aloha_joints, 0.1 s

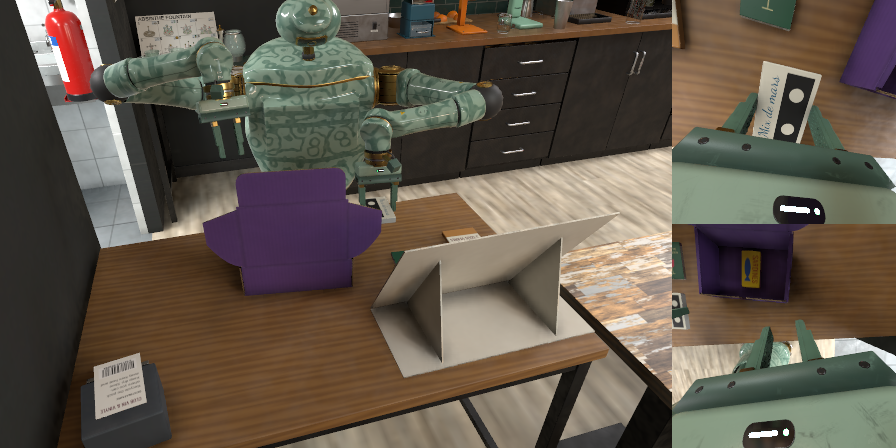R joints 135 59 -86 129 140 -112 93, 446 -215 261, 33 9 -94, 27 -96 1, 33. L joints 113 41 -99 129 110 -99 120, 454 139 78, 20 0 -98, 2 -100 1, 69. Torso joints 192. Base. Camera 1506 -111 739, -83 11 -55, 14 99 -1
[1.972, 0.714, -1.736, 2.245, 1.923, -1.726, 2.100, 0.63, 2.355, 1.029, -1.501, 2.257, 2.441, -1.950, 1.617, 0.30, 0.192, 0.000, 0.000, 0.000]

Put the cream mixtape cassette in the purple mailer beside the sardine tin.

[2.022, 0.567, -1.701, 2.098, 2.020, -1.755, 2.092, 0.52, 2.357, 1.030, -1.501, 2.257, 2.444, -1.951, 1.617, 0.30, 0.191, 0.000, 0.000, 0.000]
